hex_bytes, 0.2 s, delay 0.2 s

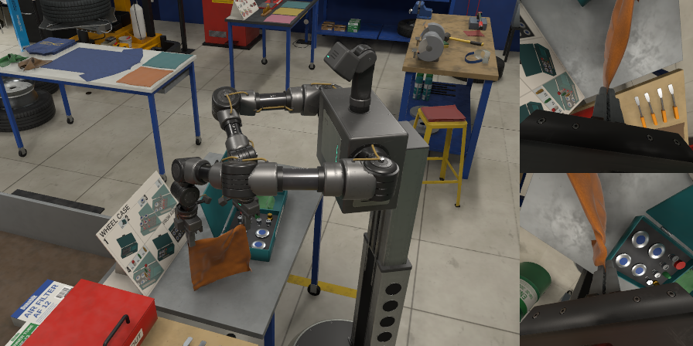R -66 1125 1388, 0 100 0, -56 0 83, 2. L -249 1093 1265, 0 100 0, 55 0 -83, 2. Base. Camera 2168, -1 54 84, 100 2 0

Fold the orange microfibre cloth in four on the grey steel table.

8007FF805800800800F90800800800800800800F9F800800800
